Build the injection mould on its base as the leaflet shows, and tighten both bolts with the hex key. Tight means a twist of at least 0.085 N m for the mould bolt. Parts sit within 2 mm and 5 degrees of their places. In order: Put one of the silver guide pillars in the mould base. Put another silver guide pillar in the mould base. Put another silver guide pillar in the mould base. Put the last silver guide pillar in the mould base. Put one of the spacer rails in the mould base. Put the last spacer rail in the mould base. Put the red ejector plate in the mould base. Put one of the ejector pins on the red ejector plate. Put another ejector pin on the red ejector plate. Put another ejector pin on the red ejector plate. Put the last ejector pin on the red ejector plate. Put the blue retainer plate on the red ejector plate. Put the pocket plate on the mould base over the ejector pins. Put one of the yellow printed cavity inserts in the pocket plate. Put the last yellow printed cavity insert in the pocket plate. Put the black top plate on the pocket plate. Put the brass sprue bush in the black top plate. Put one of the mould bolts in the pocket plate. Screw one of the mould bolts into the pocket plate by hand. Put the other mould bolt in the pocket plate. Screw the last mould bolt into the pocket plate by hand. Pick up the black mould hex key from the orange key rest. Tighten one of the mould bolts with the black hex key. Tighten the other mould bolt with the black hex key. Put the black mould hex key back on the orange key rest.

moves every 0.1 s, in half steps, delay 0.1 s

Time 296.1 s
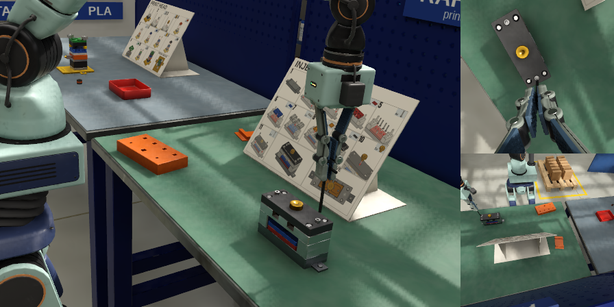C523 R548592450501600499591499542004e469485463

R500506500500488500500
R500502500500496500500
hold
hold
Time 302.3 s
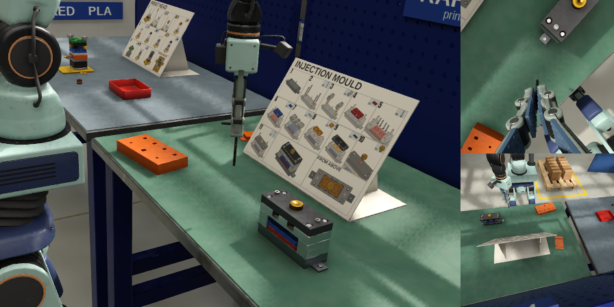C523 R506590497502600499488499401004e434468483

R414498594500554502500
R414500594500554502500
R416502596500554502500
R415504592502554502500
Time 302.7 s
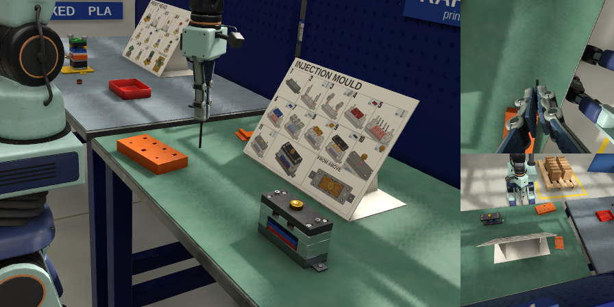C523 R487590518501600498450499414004e426467484

R413512592502556500500
R416520594500556500500
R418530594500556500500
R417536592502556500500
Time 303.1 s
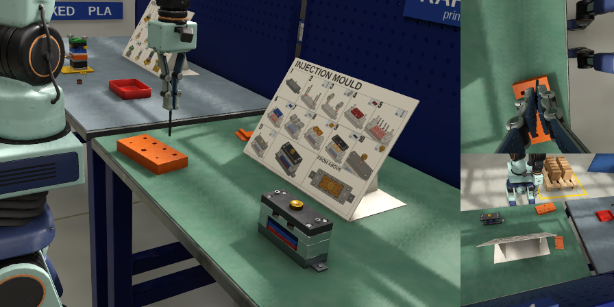C523 R468594539501600497419499441004e424468491

R417540588502558500500
R419540587502556500500e479522571
R432542578502548502500
R444540564502540500500
